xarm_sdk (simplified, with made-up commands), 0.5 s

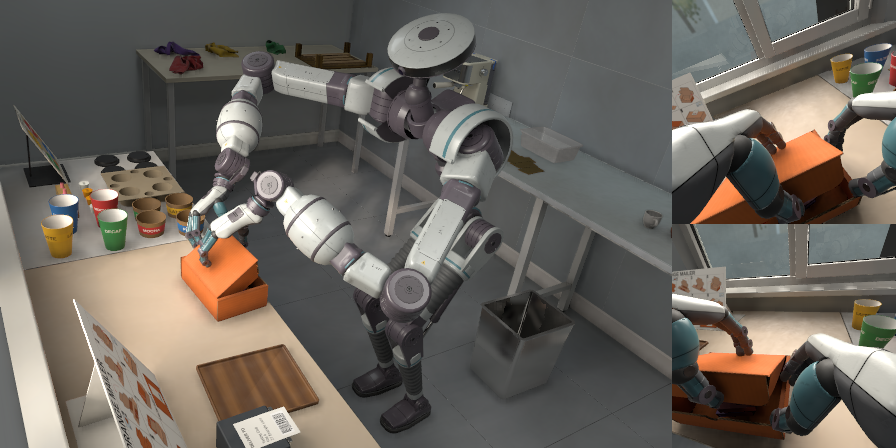R 718 -126 839, -2 57 -82, 100 -4 -6, 50, tips 20 22 154, 28 92 154, 7 94 155. L 732 -22 868, 0 -21 -98, -100 -7 2, 86, tips 23 -5 153, 30 -111 154, 6 -112 154. Base. Camera 1297 1309 1784, -50 -72 -48, -85 52 11
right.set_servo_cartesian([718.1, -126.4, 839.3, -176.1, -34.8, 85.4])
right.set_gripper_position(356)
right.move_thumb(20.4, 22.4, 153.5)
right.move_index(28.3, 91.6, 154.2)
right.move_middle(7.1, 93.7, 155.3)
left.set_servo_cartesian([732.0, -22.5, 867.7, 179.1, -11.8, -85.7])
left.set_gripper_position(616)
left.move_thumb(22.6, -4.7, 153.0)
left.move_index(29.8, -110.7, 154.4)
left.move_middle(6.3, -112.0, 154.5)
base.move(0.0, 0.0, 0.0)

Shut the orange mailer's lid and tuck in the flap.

right.set_servo_cartesian([721.4, -159.5, 855.0, -176.0, -34.9, 85.1])
right.set_gripper_position(343)
right.move_thumb(21.3, 23.7, 153.2)
right.move_index(28.8, 91.7, 154.2)
right.move_middle(6.0, 92.5, 154.4)
left.set_servo_cartesian([728.8, -21.4, 853.3, 182.7, -12.1, -85.9])
left.set_gripper_position(507)
left.move_thumb(19.6, -11.6, 154.0)
left.move_index(29.8, -110.9, 154.4)
left.move_middle(5.7, -109.1, 155.3)
